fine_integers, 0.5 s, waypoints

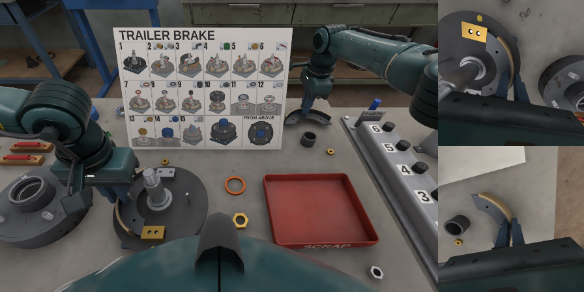R 639 -268 32, -1 -1 -100, 100 1 -1, 7. L 310 195 78, 0 0 -100, -1 100 0, 12. Base. Camera 108 0 453, 66 0 -75, 0 -100 0
63907,-26847,3217,22142,22286,-116,679,31010,19533,7766,163,-31374,-27,1241,0,0,0

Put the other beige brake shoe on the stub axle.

62201,-26923,6613,22151,22295,-118,17,30492,20804,11378,179,-31361,7,1271,-8,18,0
